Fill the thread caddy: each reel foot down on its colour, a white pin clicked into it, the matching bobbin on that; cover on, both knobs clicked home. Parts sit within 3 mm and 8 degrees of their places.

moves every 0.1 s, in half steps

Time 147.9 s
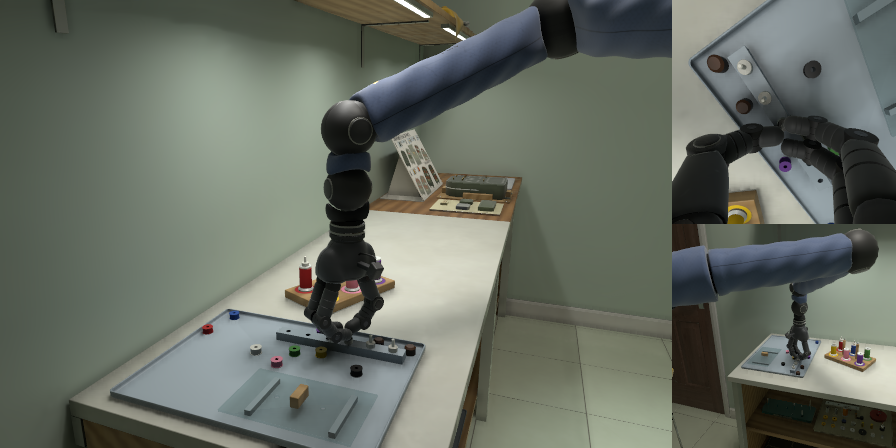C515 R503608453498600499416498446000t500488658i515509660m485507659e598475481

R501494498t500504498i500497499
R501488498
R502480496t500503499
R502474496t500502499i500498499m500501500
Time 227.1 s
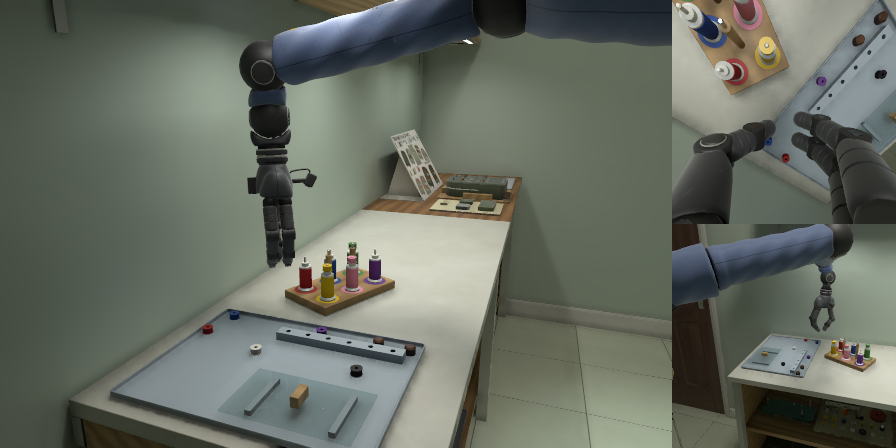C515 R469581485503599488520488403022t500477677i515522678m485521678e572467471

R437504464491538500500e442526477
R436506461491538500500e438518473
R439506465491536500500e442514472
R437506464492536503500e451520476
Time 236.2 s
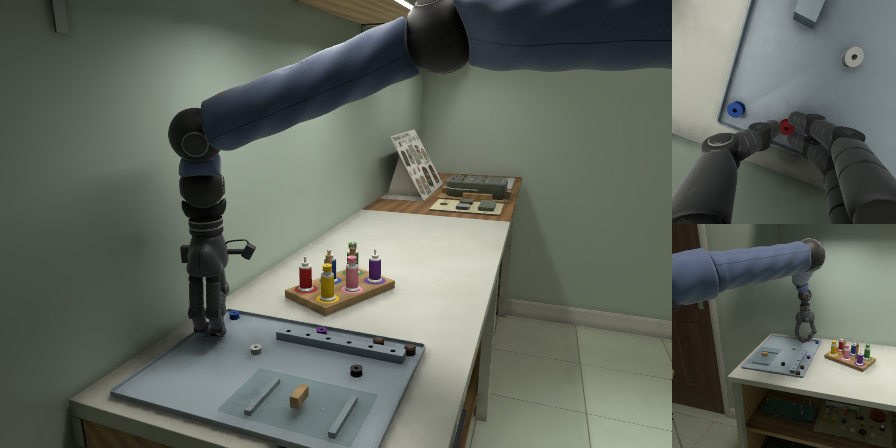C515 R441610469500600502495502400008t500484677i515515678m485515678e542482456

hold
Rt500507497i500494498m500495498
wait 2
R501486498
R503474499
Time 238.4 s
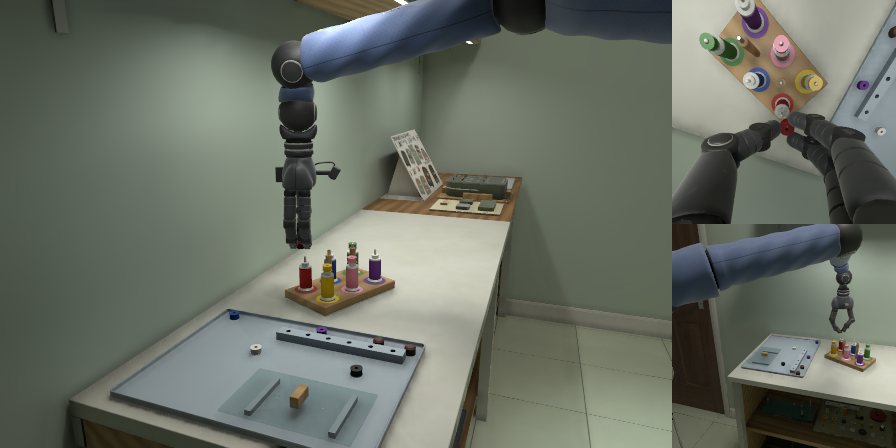C515 R481580511499600501491501400007t500485677i515514678m485515678e582465474

R512512507
R505512502
R501508498
hold
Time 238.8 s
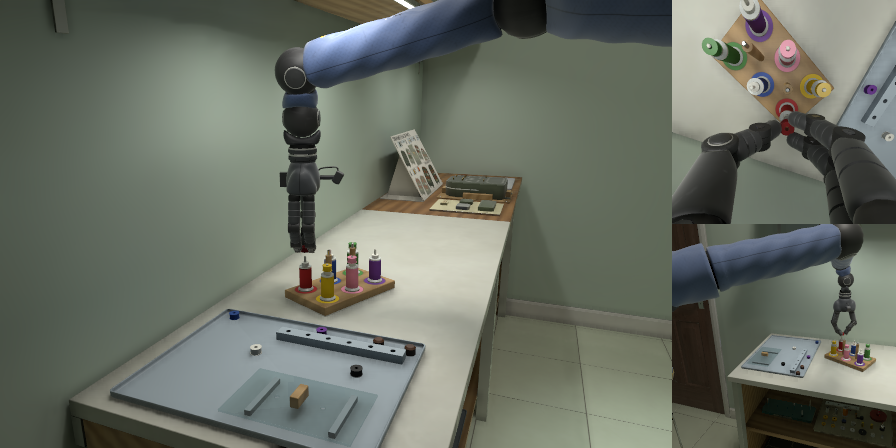C515 R483583513500600501491501400007t500485676i515514678m485515678e582467475

R502498496
hold
hold
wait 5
R502498496
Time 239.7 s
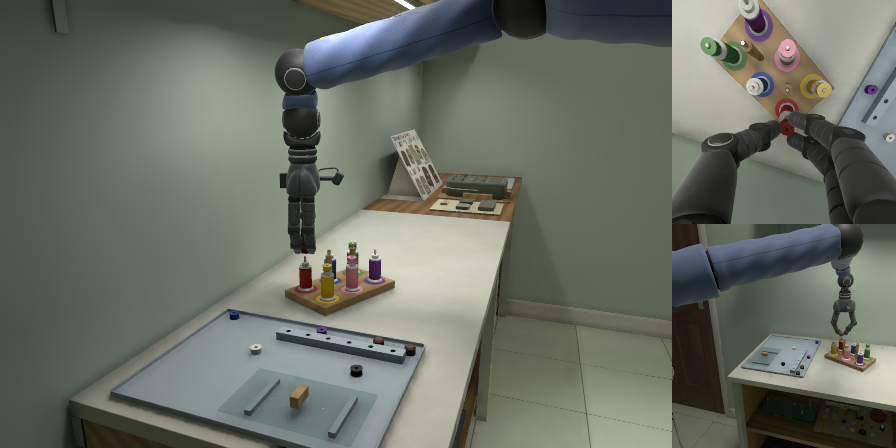C515 R483584513500600501491501400007t500485677i515514678m485515678e582467475

R502500496
R502502496
R500502496
R499504497
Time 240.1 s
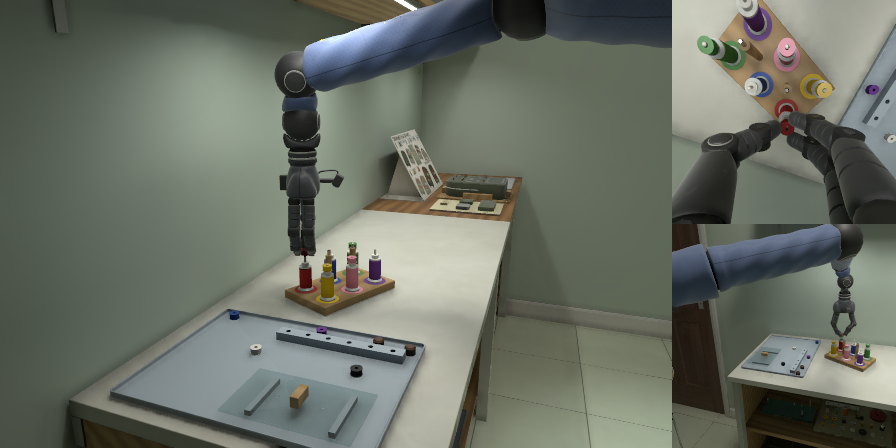C515 R483585512500600501491501400007t500485677i515514678m485515678e582468475

R499506497
R502506496
R502508496
R502508496
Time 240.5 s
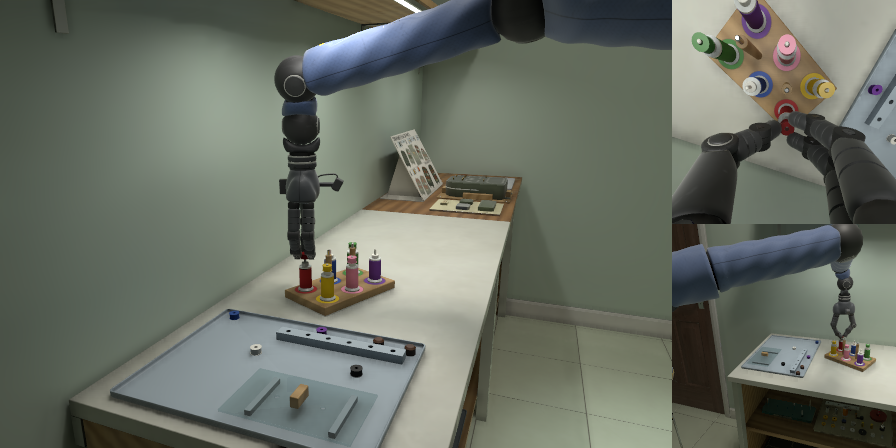C515 R483587513500600501491501400007t500485677i515514678m485515678e581469475

R502508496
R502508496
R502508496
R501506498
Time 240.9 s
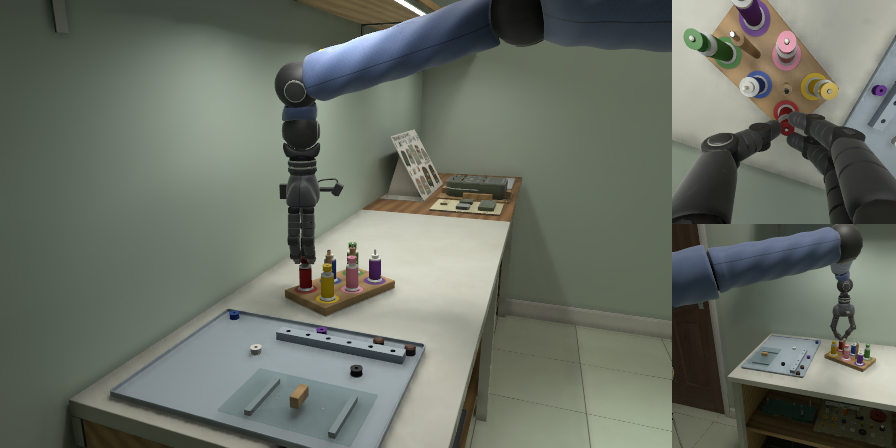C515 R483589512500600501491501400007t500485676i515514678m485515678e581470475

R502496496
hold
hold
R501496498
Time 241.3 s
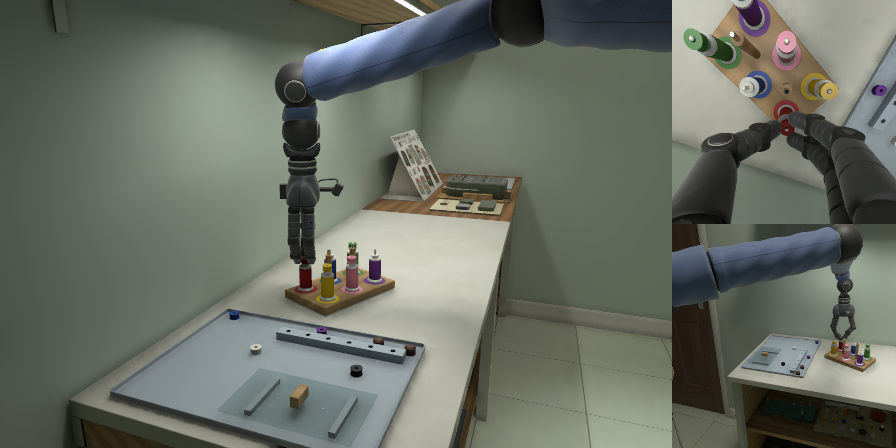C515 R483589512500600501491501400007t500485676i515514678m485515678e581470475

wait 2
Rt500505498
Rt500502499i500497499m500498499
Rt500499500i500501500m500501500
Rt500499500i500502500m500502500
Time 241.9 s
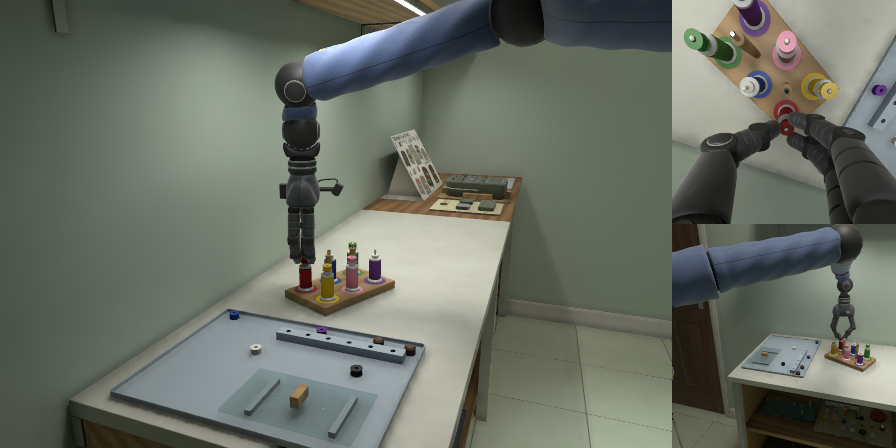C515 R483589512500600501491501400008t500484677i515515678m485515678e581470475

Rt500498500i500503500m500503500
Rt500496500i500504500m500504500
Ri500504500m500504500
Rt500497500m500502500
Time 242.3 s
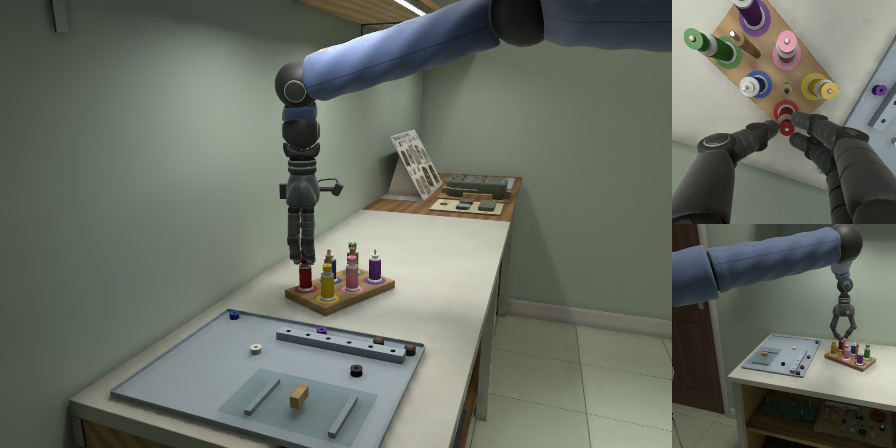C515 R483589512500600501491501400014t500481677i515518678m485518678e581470475

Rt500498500
hold
hold
R502484496
R502470496
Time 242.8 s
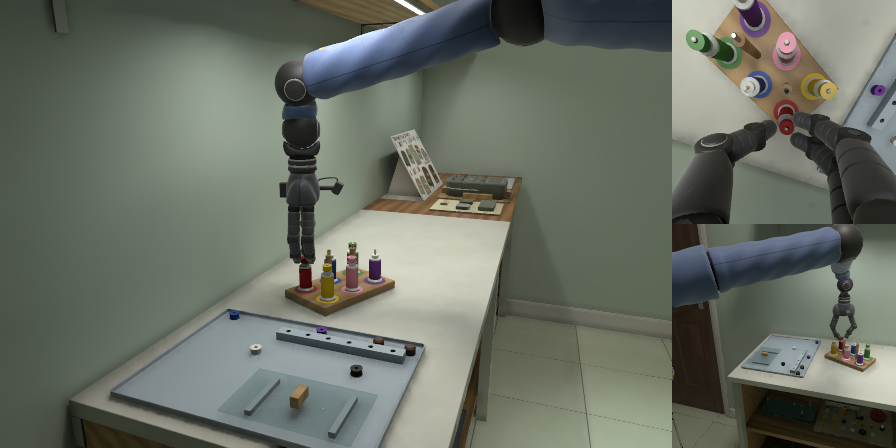C515 R483589512500600501491501400019t500479677i515520678m485520678e581470475

R500462496500502500500
R496464494497504501500
R481470483493506501500
R467478470488508501500t500498500i500501500m500502500
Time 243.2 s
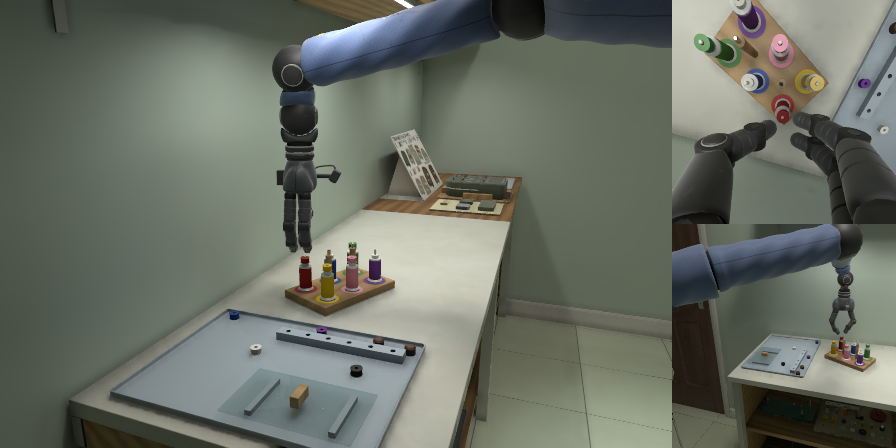C515 R480582510499600498488498401019t500479677i515520678m485520678e581467475

R448488453487512501500
R437496444486514503500
R427502433483514504500i500501500
R424508429483514504500e428524470
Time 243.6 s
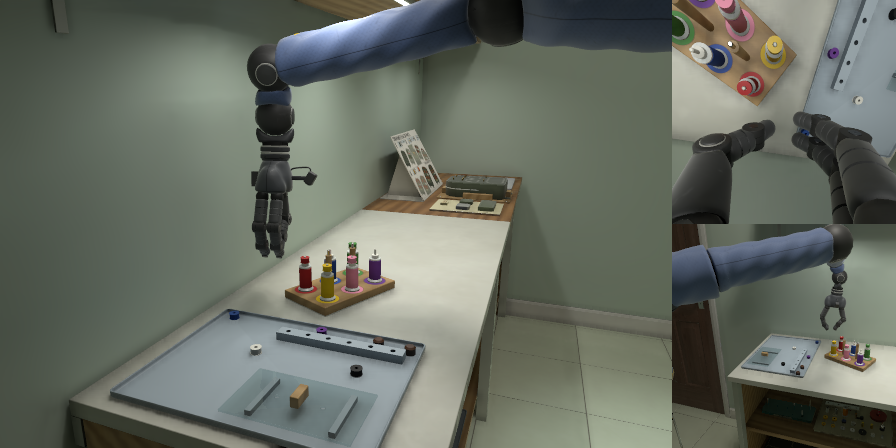C515 R466582499497599487478487403022t500477677i515521678m485522678e571470471

R424516429483514504500
R423518431482516505500
R433524440484514506500
R446526450486512507500
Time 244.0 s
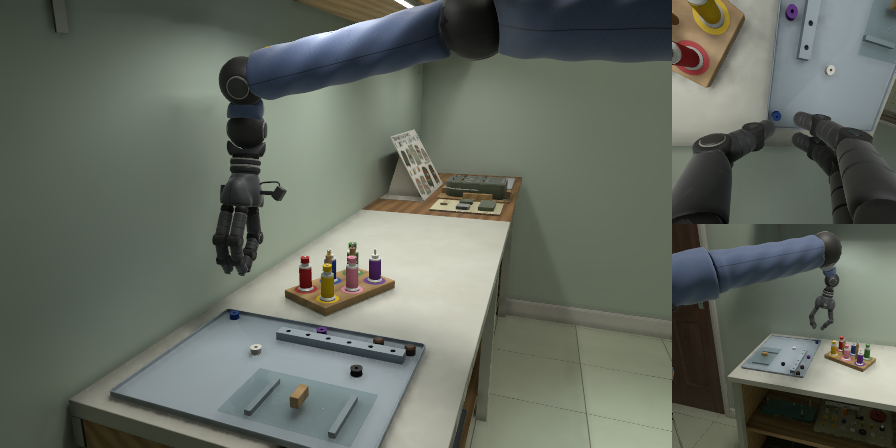C515 R451587486492597476469475408022t500477677i515522678m485522678e559476466

R463526464489510506500
R478526475489508504500
R490520487494506504500
R499516493
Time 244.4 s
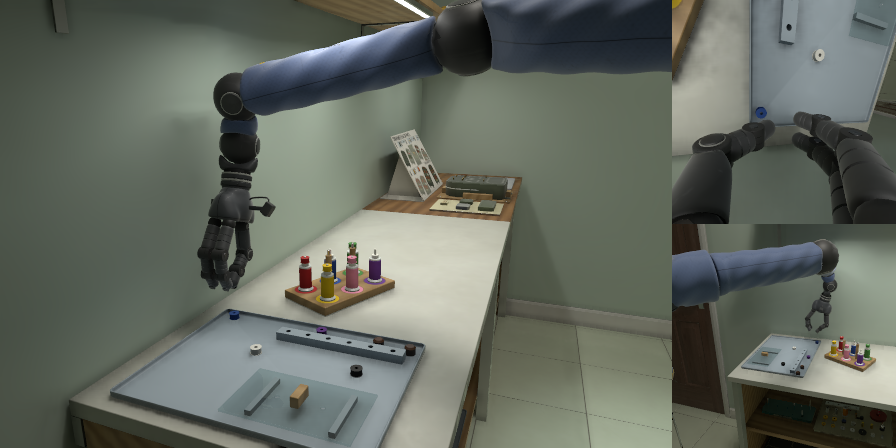C515 R446592481489595471465469411022t500477677i515522678m485522678e555482465

R503508497
R502504496
hold
hold
hold
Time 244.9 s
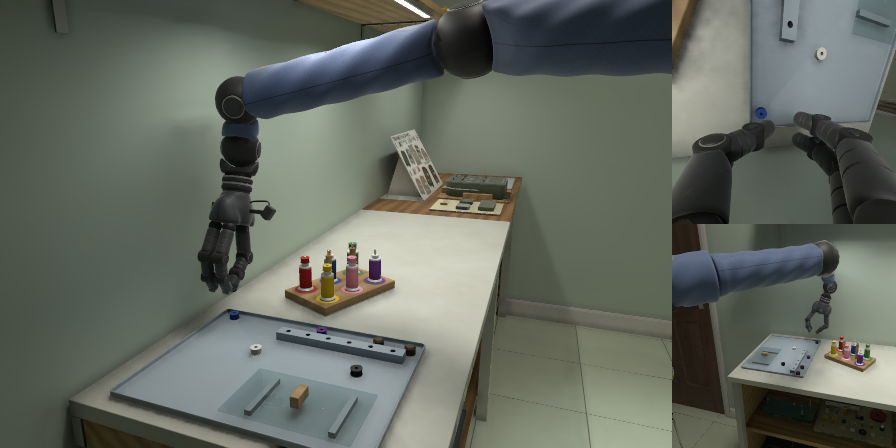C515 R446593481488595471465469412022t500477677i515522678m485522678e556483465

R502510496
R502522496
R500536496
R499538497
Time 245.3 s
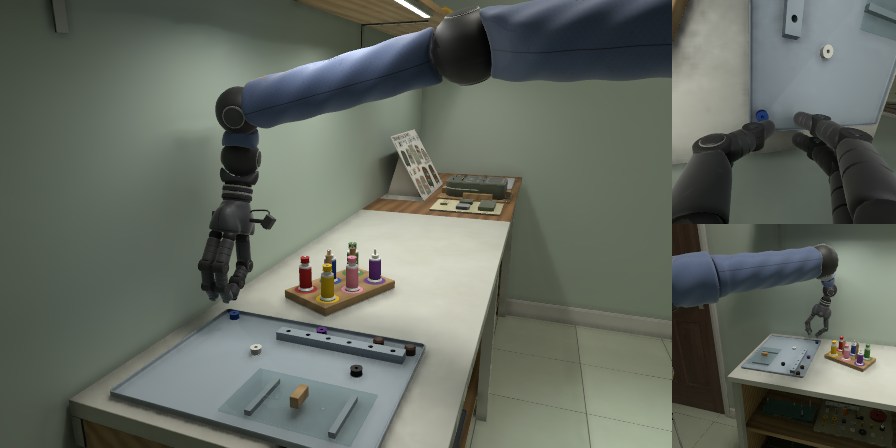C515 R445599481489595471465469412022t500477677i515522678m485522678e555486465

R501534498
R503524499
R502512496
R502508496
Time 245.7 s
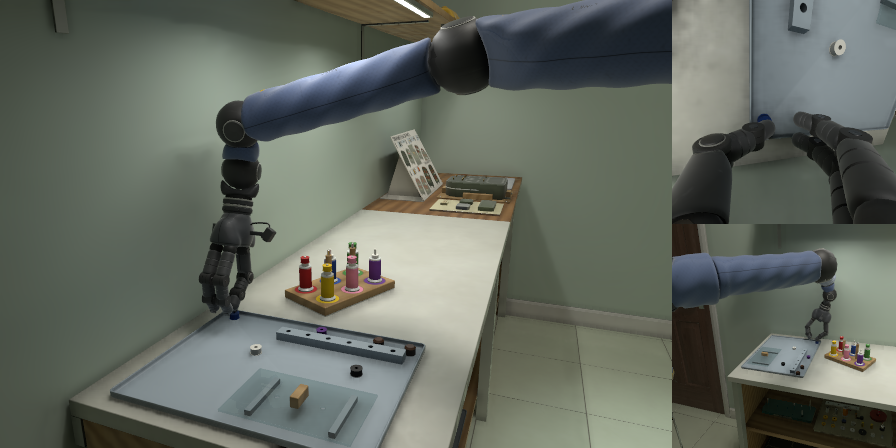C515 R445604481488595471465469412022t500477677i515522678m485522678e554490464

R502502496
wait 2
R503498497
hold
R502500496
R502500496
R503500493
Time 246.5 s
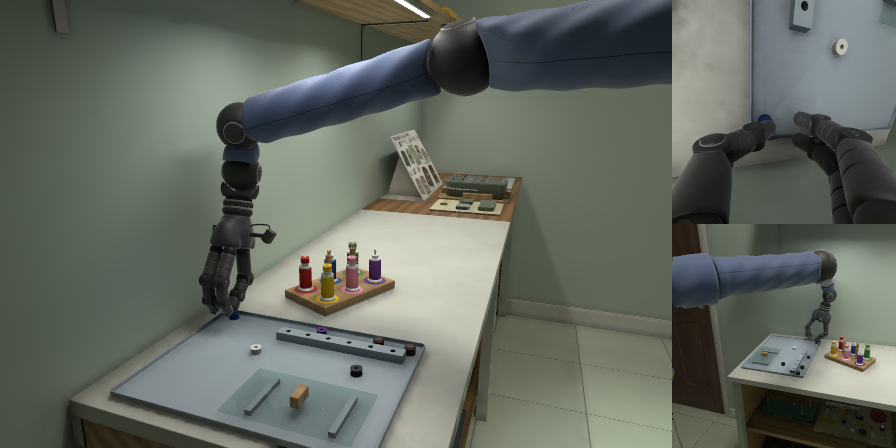C515 R445605481488595471465469412021t500478676i515522678m485522678e554490464

R507500488
R512500483t500498501
R513500481
R511500481
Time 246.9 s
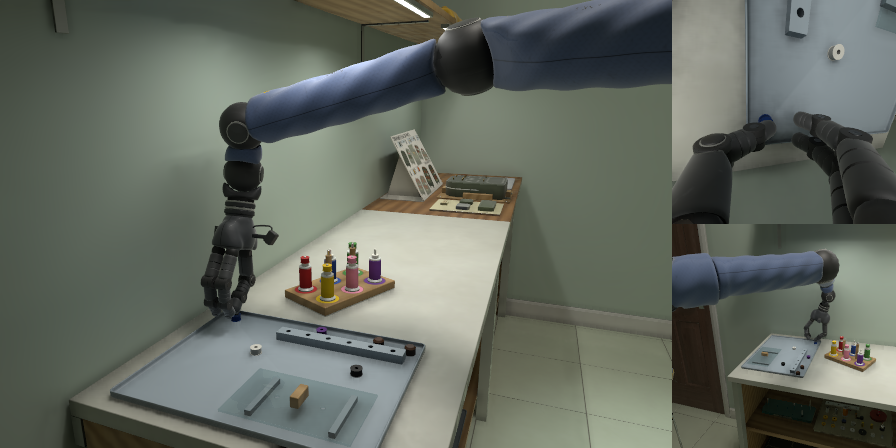C515 R447605480488595471465469412021t500478676i515522678m485522678e557490466

R508500482t500497501
R506500485
hold
hold
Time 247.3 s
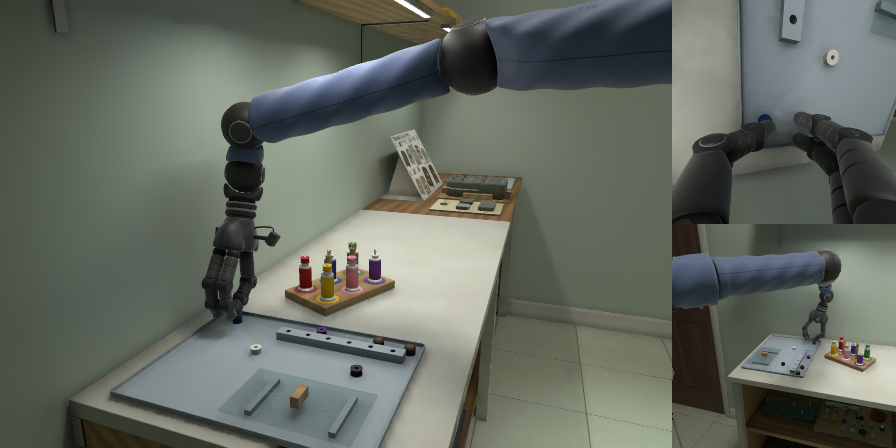C515 R448605477488595471465469411021t500478676i515522678m485522678e559490467

hold
Rt500497501
R503498497
R503490497
R503480499500498500500t500496502
R501476498503488499500t500499501
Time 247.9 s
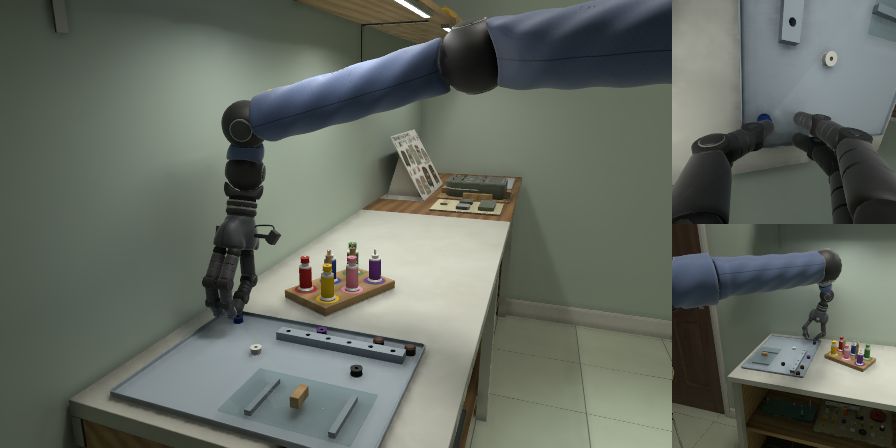C515 R448604477489595471466469411024t500475677i515522678m485522678e559489467

R501480498508476497500t500501500
R498482499511466496500t500503499
R499482502512462497500t500502499
R502484501512462499500
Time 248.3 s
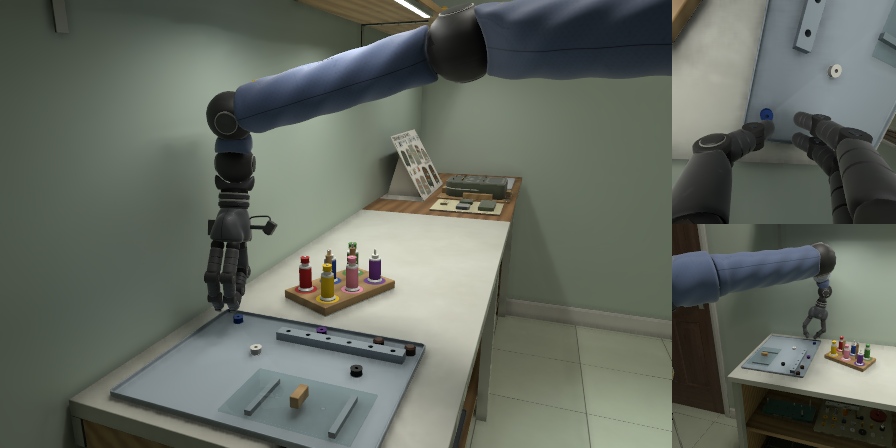C515 R448601478496597475485475404023t500477677i515522678m485522678e552484462

R505484504513462499500
R505486504513462499500
R503486503513462499500
R502486501513462501500e474478480
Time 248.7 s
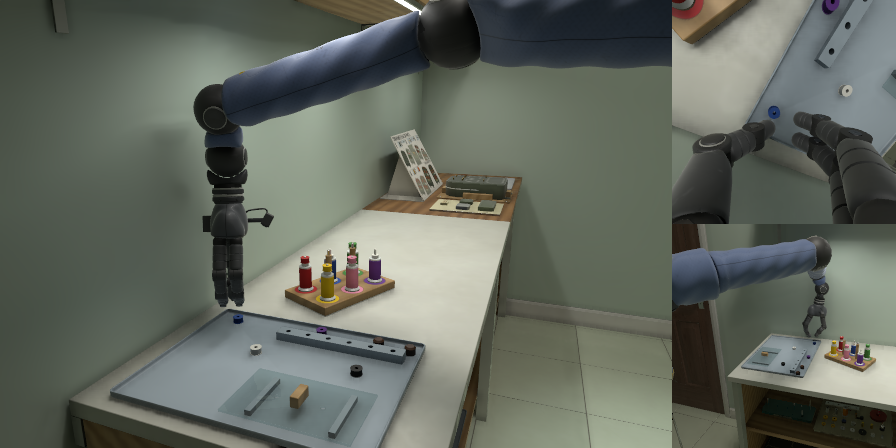C515 R449599479501599484512484402022t500477677i515522678m485522678e548479459

R504486502513462501500
R505484502512464503500
R505488502512464503500
R503488503511462505500
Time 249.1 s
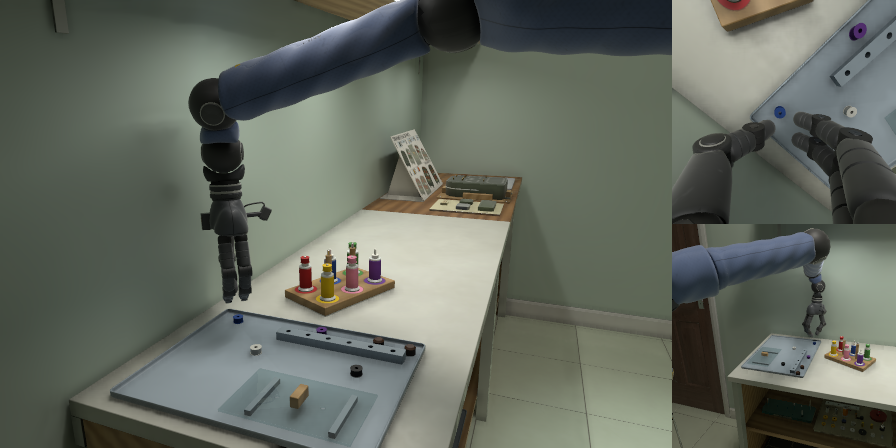C515 R449596481503600493538492408022t500477677i515522678m485522678e548473459

R504490502511462505500e505494502
R504492502510462507500e513506510
R504496500508466506500e515508511
R503504499505478504500
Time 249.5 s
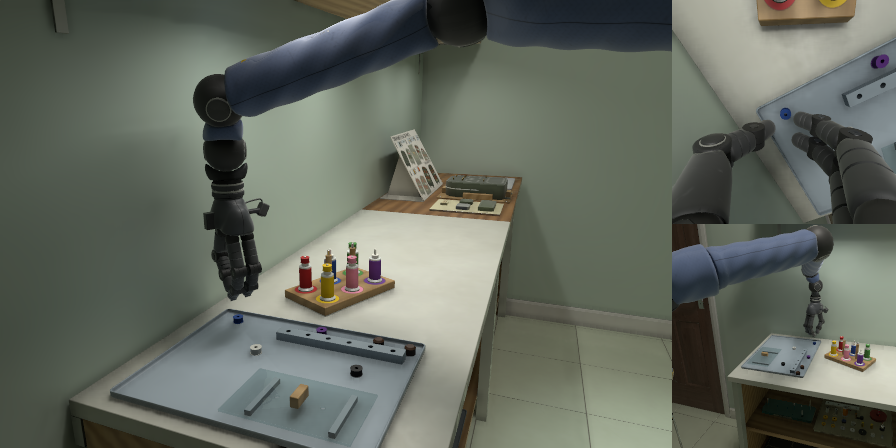C515 R450596482500600500562500421022t500477677i515522678m485522678e551471461

R502508496
R502508496
R501504498
hold
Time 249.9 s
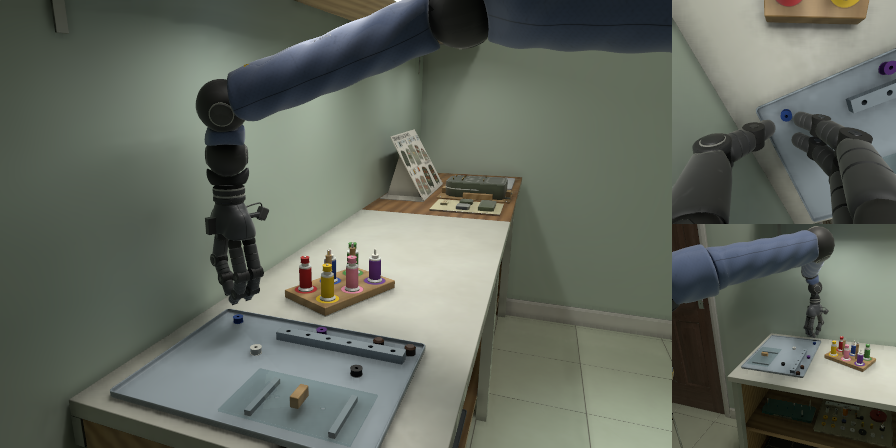C515 R449598482499600501565501424022t500477677i515522678m485522678e552472461

hold
hold
R502508496
R503522497
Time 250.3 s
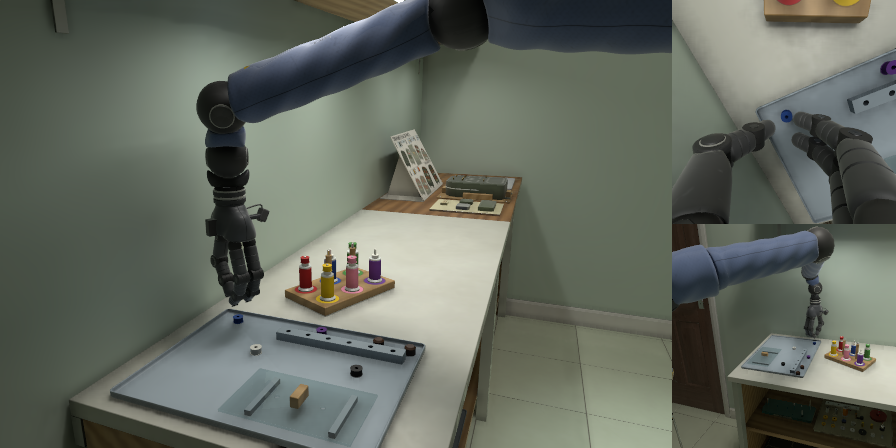C515 R449599482499600501564501424022t500477677i515522678m485522678e552472461

R503536497
R502542496e488542497
R502536496e490546498
R502526496e494540499
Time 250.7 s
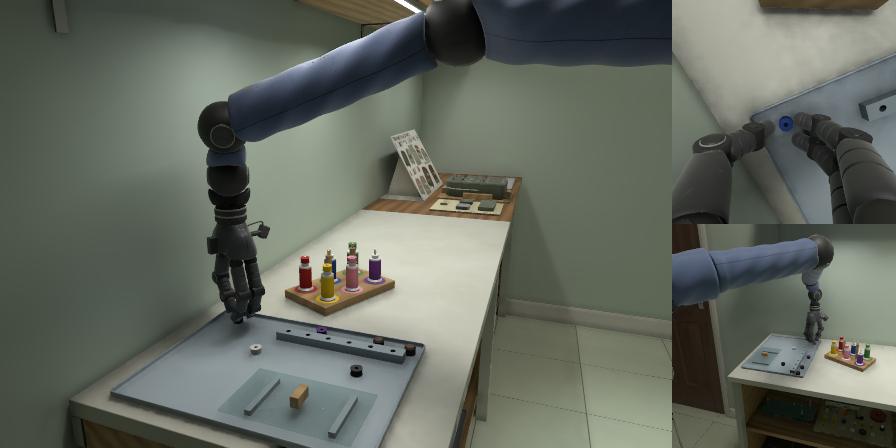C515 R450608482499600501564501424022t500477677i515522678m485522678e551479461

R503514497e496532500
R502506496e491520496
hold
hold
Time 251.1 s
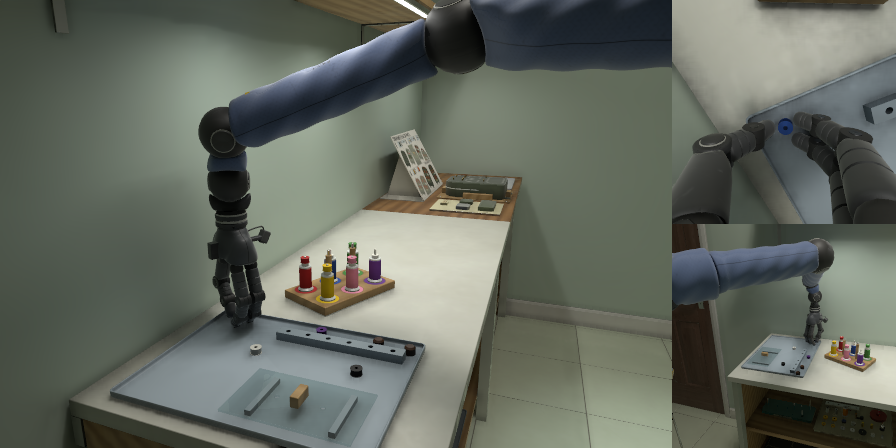C515 R450610481499600501564501424022t500477677i515521678m485522678e551482462

R501498498
hold
Rt500505500i500496500m500496500
Ri500495500
Rt500505500m500496500
Rt500505500i500495500m500496500
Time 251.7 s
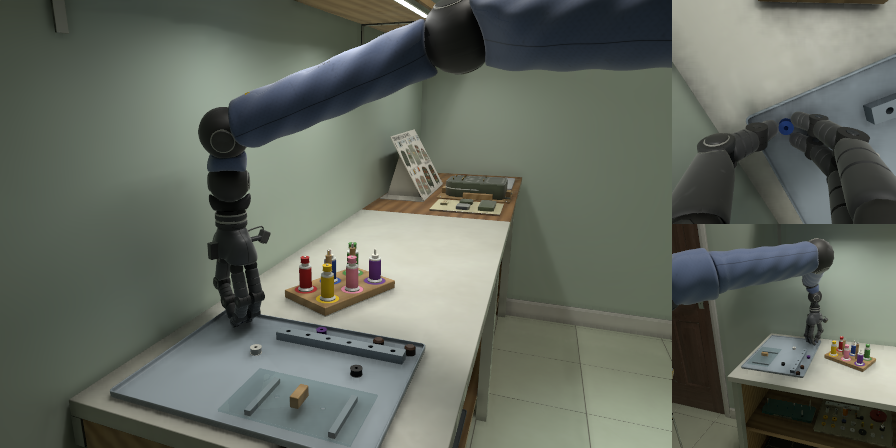C515 R450610481499600501564501424014t500481677i515518678m485518678e551482462

Rt500505500i500495500m500496500
Rt500505500i500495500m500496500
Rt500501500i500499500m500499500
Rt500504498i500498499m500498499
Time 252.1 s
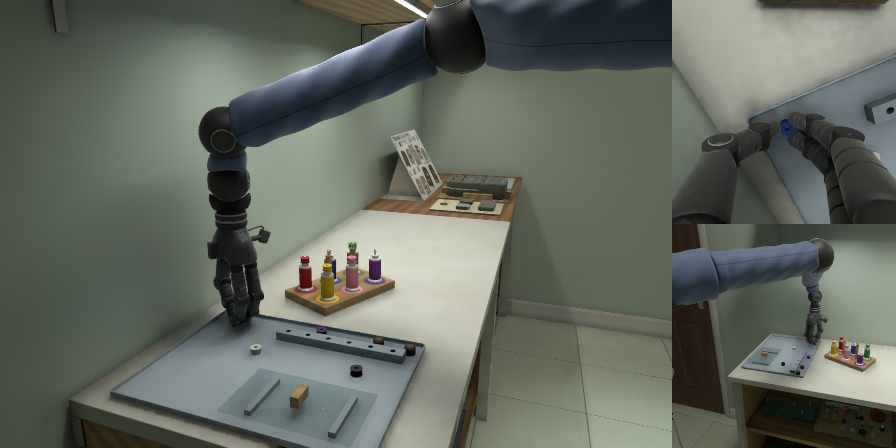C515 R450610482499600501564502424009t500484677i515515679m485516678e551482462

Rt500507497i500496498m500496498
hold
Ri500495498m500495498
hold
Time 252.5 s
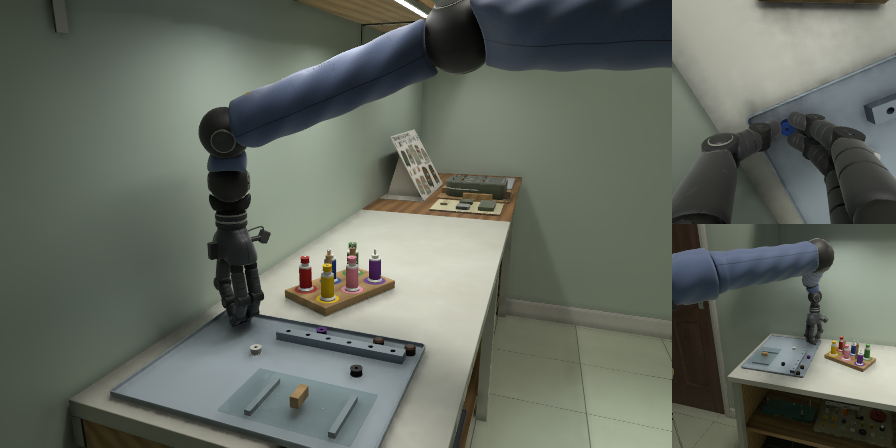C515 R450610482499600501564502424007t500485677i515514678m485516678e551482462

hold
R502488496
R503476497
R504464500
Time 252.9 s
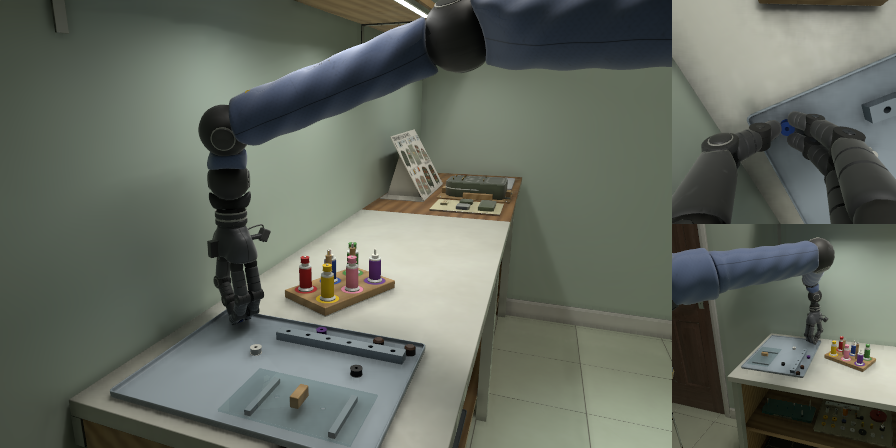C515 R450609481499600501564501424007t500485677i515514678m485515678e551481462

R508460506
R520458515
R532456527
R546450540500498500500
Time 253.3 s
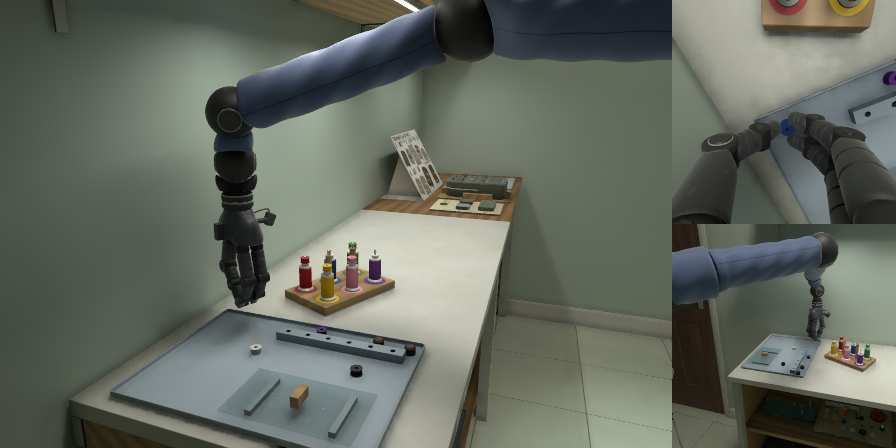C515 R453600485499600501564502424007t500485677i515514678m485515678e556476465

R556446551
R564444559
R569446561e552474521
R572448564
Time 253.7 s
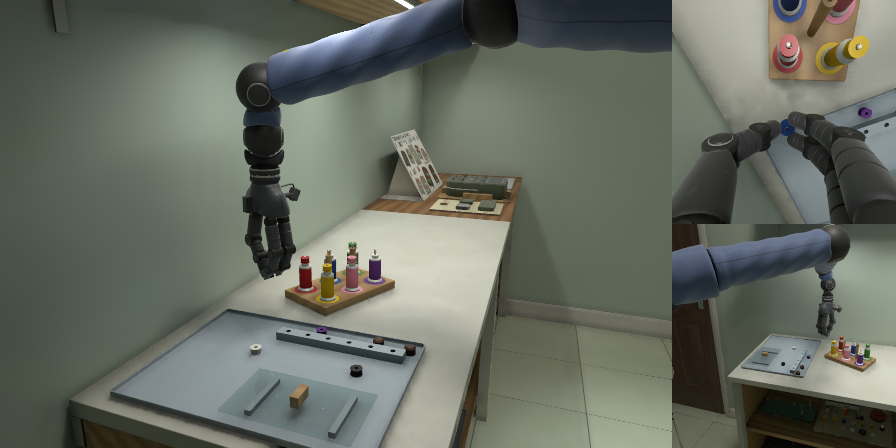C515 R466590497498600501565502424007t500485677i515514678m485515678e569470470

R572450564501498498500
R573454567
R574460565
R572466564
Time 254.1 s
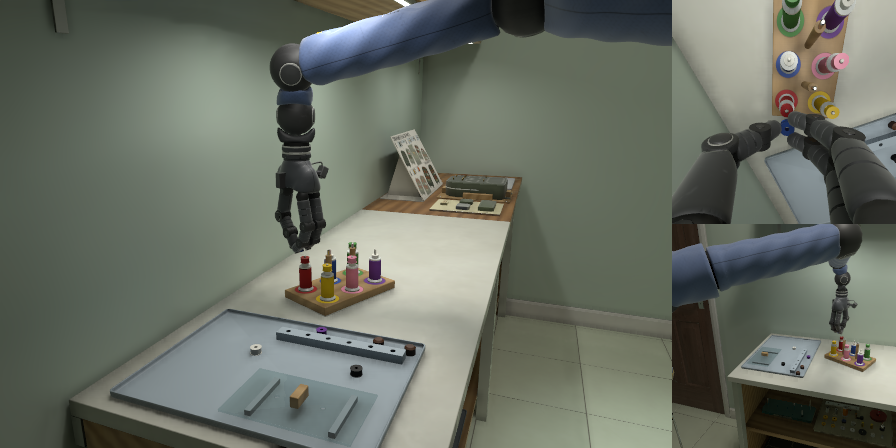C515 R481581511498600501566502425007t500485677i515514678m485515678e583466475

R569474561
R558486552501498498500e527500508
R548498541e515502505
R532512527
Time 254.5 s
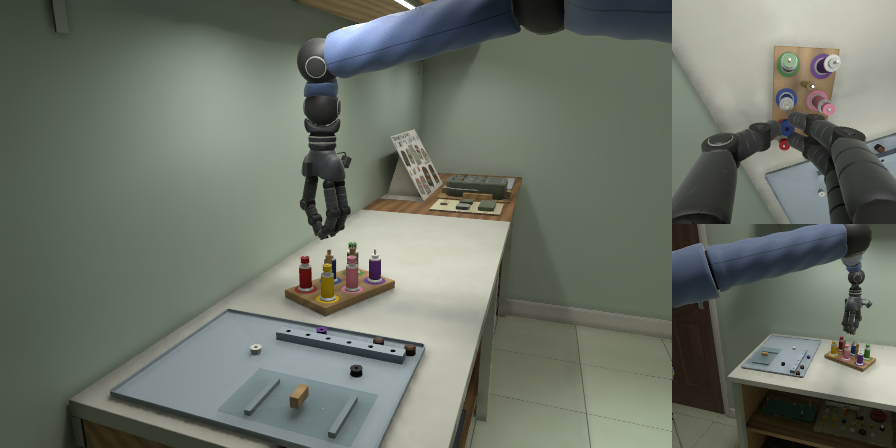C515 R493578523499600501567502425007t500485677i515514678m485515678e592465477

R520520515500500500500
R509522504
R505516498
R502508496
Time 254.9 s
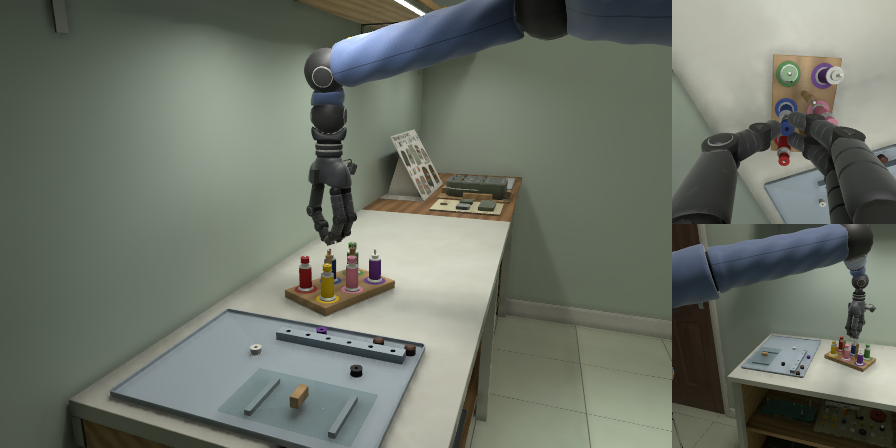C515 R496583525499600501567501425007t500485677i515514678m485515678e593467478

R500502496
hold
hold
hold
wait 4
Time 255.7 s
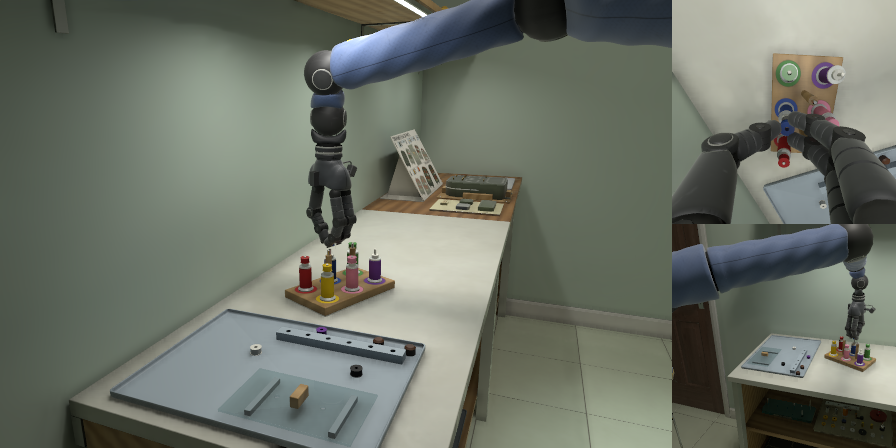C515 R496584525499600501567501425007t500485677i515514678m485515678e593468478

hold
R501498498
R501502498
R502506496
R502508496
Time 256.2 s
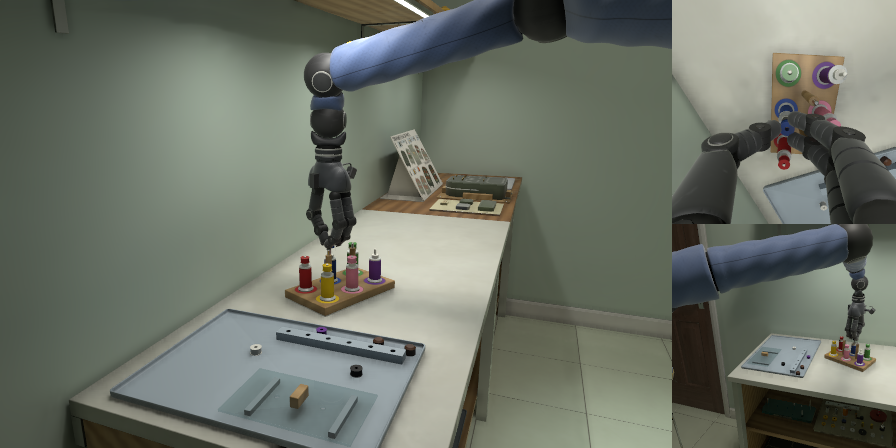C515 R496585525499600501567501425007t500485677i515514678m485515678e592468478

R502508496
R501508498
R501508498
R502508496
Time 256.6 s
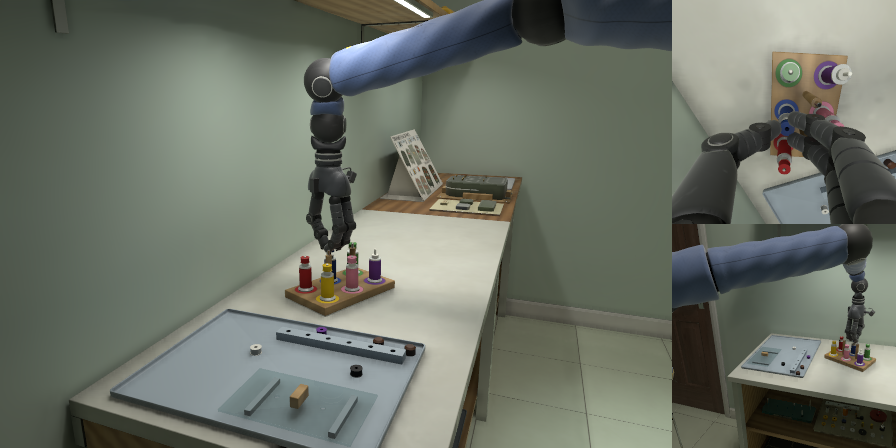C515 R496587525499600501567501425007t500485677i515514678m485515678e592469478

R503508497
R503508497
R502506496
hold
